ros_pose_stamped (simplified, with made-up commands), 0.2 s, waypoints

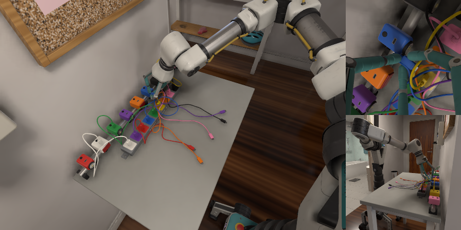R 667 -274 78, 44 0 -90, -90 1 -44, 12, tips 0 -11 199, 14 6 199, -11 6 199. Base. Camera 277 201 681, 32 -53 -79, -88 -47 -4
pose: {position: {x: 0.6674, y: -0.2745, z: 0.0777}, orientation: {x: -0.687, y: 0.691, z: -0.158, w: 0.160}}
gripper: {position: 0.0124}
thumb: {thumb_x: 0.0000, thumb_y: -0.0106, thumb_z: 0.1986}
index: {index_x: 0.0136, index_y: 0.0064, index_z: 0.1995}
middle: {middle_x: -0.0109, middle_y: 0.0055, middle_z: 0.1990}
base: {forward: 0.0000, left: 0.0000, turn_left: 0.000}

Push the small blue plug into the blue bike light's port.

pose: {position: {x: 0.6682, y: -0.2750, z: 0.0778}, orientation: {x: -0.687, y: 0.692, z: -0.157, w: 0.157}}
gripper: {position: 0.0000}
thumb: {thumb_x: 0.0000, thumb_y: -0.0087, thumb_z: 0.1978}
index: {index_x: 0.0075, index_y: 0.0043, index_z: 0.1974}
middle: {middle_x: -0.0054, middle_y: 0.0030, middle_z: 0.1971}
base: {forward: 0.0000, left: 0.0005, turn_left: 0.000}
